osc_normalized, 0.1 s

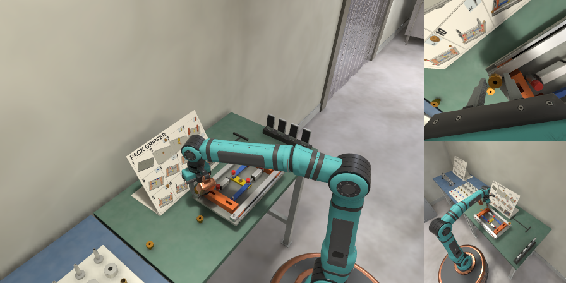R 639 175 107, 0 0 -100, -35 -94 0, 38. Base. Camera -21 850 1130, 50 -59 -63, -77 -63 -2

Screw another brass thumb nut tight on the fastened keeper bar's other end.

[0.000, 0.000, 0.000, 0.000, 0.000, -0.211, 0.59, 0.000, 0.000, 0.000]
